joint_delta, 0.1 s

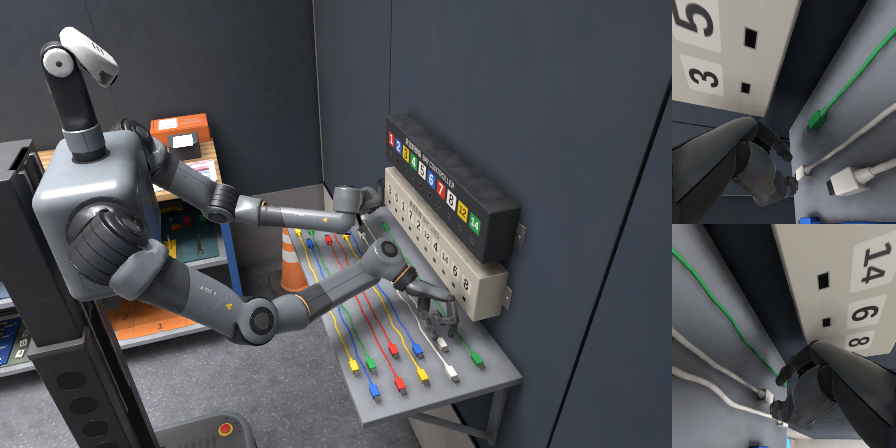R joints 39 11 -33 54 -29 -78 48, 702 -251 37, -3 -62 -79, 94 -30 19, 11, tips 17 27 124, 25 65 125, 6 44 75, -13 40 67. L joints 36 12 -24 58 -33 -74 42, 700 297 41, -4 62 -79, -94 -30 -19, 10, tips 17 -27 124, 25 -65 125, 6 -44 75, -13 -40 67. Torso joints 706. Base. Camera 275 -961 870, 21 81 -55, 96 -28 -4

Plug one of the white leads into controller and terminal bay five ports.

R498495494480495513519501t500499500i500500500m500500499r500501500 L500496494476494514520500t500501500i500500500m500501500r500500499 B500500500
